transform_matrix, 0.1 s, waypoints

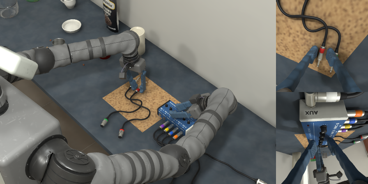R 655 -90 819, -7 74 -67, -99 -11 -1, 28. L 681 136 777, 10 -11 -99, -17 98 -12, 23. Camera -290 -798 2142, 50 48 -72, 68 -74 -2
right matrix: 0.076 -0.994 -0.073 0.655 -0.666 -0.106 0.738 -0.090 -0.742 -0.007 -0.670 0.819; gripper: 0.028
left matrix: -0.981 -0.170 0.096 0.681 -0.180 0.978 -0.107 0.136 -0.075 -0.122 -0.990 0.777; gripper: 0.023

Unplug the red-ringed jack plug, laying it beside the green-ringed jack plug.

right matrix: 0.071 -0.994 -0.081 0.651 -0.676 -0.107 0.729 -0.090 -0.734 0.003 -0.679 0.797
left matrix: -0.982 -0.165 0.091 0.681 -0.174 0.979 -0.109 0.136 -0.071 -0.123 -0.990 0.793
